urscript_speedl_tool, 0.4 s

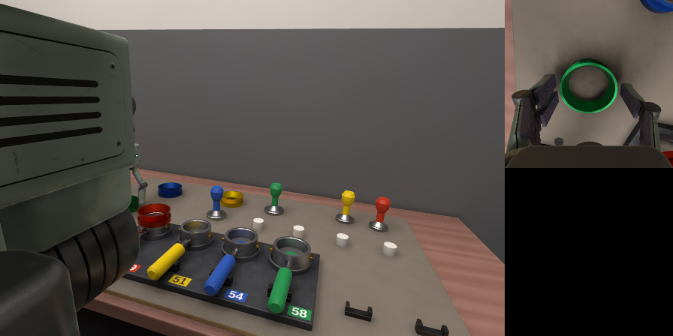R -331 296 680, 0 100 0, 100 0 -3, 88. Base. Camera 336, 2 27 96, 100 -6 0

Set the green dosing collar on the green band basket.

speedl(in_tool([0.000, 0.000, -0.002, 0.00, 0.00, 0.00]), a=5)
rq_move(99)
set_base([0.000, 0.000, 0.000])
